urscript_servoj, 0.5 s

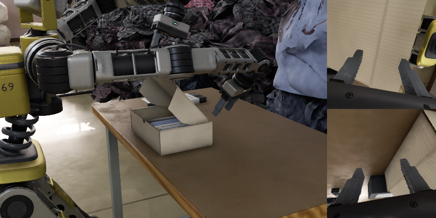R joints 90 6 -109 22 -37 90 77, 578 -68 93, -25 52 -82, -90 -44 -1, 62. L joints 121 14 -110 72 147 -96 146, 412 24 269, -40 -18 -90, -91 -1 41, 62. Torso joints 350. Base. Camera -71 -1190 483, 35 89 -29, 93 -38 -4
servoj([1.5629, 0.0973, -1.9093, 0.3817, -0.6540, 1.5647, 1.3404]) # right
rq_move(111) # right
servoj([2.1098, 0.2515, -1.9176, 1.2535, 2.5666, -1.6724, 2.5431]) # left
rq_move(111) # left
set_torso([0.350])
set_base([0.000, 0.000, 0.0000])

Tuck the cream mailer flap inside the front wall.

servoj([1.5642, 0.1035, -1.9095, 0.3974, -0.6553, 1.5558, 1.3448]) # right
rq_move(204) # right
servoj([2.1023, 0.2670, -1.9259, 1.3252, 2.5663, -1.6154, 2.5731]) # left
rq_move(19) # left
set_base([0.000, 0.000, 0.0001])
